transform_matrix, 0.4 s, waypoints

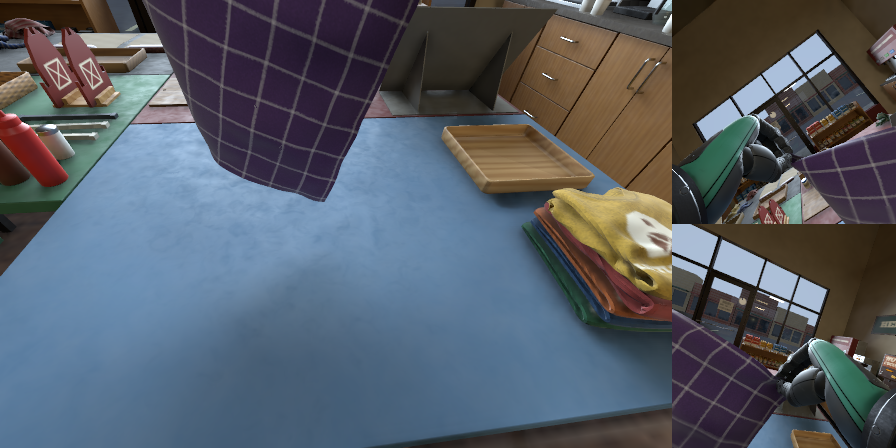R 551 -128 406, 74 22 -63, 67 -24 70, 0, tips 14 43 123, 21 53 125, 4 52 125, -13 47 122, -28 49 110. L 581 173 500, 77 -12 -63, -62 8 -78, 0, tips 16 -45 122, 21 -56 125, 4 -54 124, -12 -52 122, -28 -53 109. Base. Head -6 30. Camera 205 -9 379, 70 -9 -71, -10 -99 3
right matrix: -0.002 0.669 0.743 0.551 0.947 -0.238 0.216 -0.128 0.321 0.704 -0.633 0.406; gripper: 0.000; thumb: 0.014 0.043 0.123; index: 0.021 0.053 0.125; middle: 0.004 0.052 0.125; ring: -0.013 0.047 0.122; little: -0.028 0.049 0.110
left matrix: -0.143 -0.623 0.769 0.581 -0.990 0.081 -0.119 0.173 0.012 -0.778 -0.628 0.500; gripper: 0.000; thumb: 0.016 -0.045 0.122; index: 0.021 -0.056 0.125; middle: 0.004 -0.054 0.124; ring: -0.012 -0.052 0.122; little: -0.028 -0.053 0.109
base: 0.000 0.000 0.000
head: -0.105 0.521

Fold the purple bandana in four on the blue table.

right matrix: -0.007 0.653 0.757 0.553 0.987 -0.116 0.110 -0.147 0.160 0.748 -0.644 0.438; thumb: 0.016 0.054 0.118; index: 0.020 0.043 0.121; middle: 0.004 0.049 0.123
left matrix: -0.129 -0.634 0.762 0.576 -0.992 0.073 -0.107 0.168 0.013 -0.770 -0.638 0.477; gripper: 0.001; thumb: 0.017 -0.055 0.118; index: 0.020 -0.048 0.122; middle: 0.004 -0.053 0.123
